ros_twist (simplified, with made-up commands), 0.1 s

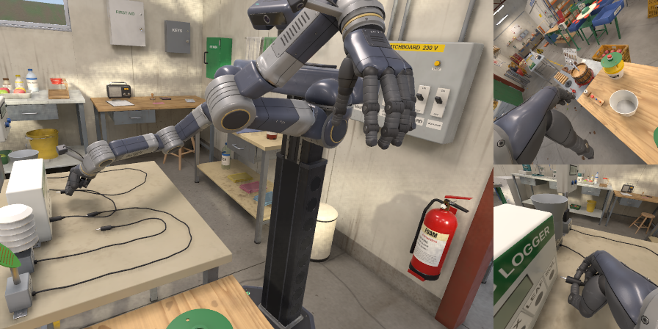R 600 -442 40, 49 -10 -87, -20 -98 0, 2, tips 17 34 107, 18 57 108, 6 44 63, -10 41 57, -22 41 51. L 359 449 460, 4 1 -100, -52 -85 -3, 96, tips 15 12 123, 21 -106 124, 4 -106 125, -13 -107 122, -28 -104 102. Base. Camera 760 668 555, -62 -69 -36, -76 65 7

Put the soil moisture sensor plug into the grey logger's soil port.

right_twist: {linear: {x: 0.017, y: -0.002, z: -0.009}, angular: {x: 0.00, y: 0.00, z: 0.00}}
right_gripper: {position: 0.000}
right_thumb: {thumb_x: 0.000, thumb_y: -0.010, thumb_z: 0.000}
right_index: {index_x: 0.000, index_y: 0.000, index_z: 0.000}
right_middle: {middle_x: 0.000, middle_y: 0.000, middle_z: 0.000}
right_ring: {ring_x: 0.000, ring_y: 0.000, ring_z: 0.000}
right_little: {little_x: 0.000, little_y: 0.000, little_z: 0.000}
left_twist: {linear: {x: 0.000, y: 0.000, z: 0.000}, angular: {x: 0.00, y: 0.00, z: 0.00}}
left_gripper: {position: 0.096}
left_thumb: {thumb_x: 0.000, thumb_y: 0.000, thumb_z: 0.000}
left_index: {index_x: 0.000, index_y: 0.000, index_z: 0.000}
left_middle: {middle_x: 0.000, middle_y: 0.000, middle_z: 0.000}
left_ring: {ring_x: 0.000, ring_y: 0.000, ring_z: 0.000}
left_little: {little_x: 0.000, little_y: 0.000, little_z: 0.000}
cmd_vel: {linear: {x: 0.000, y: 0.000}, angular: {z: 0.00}}
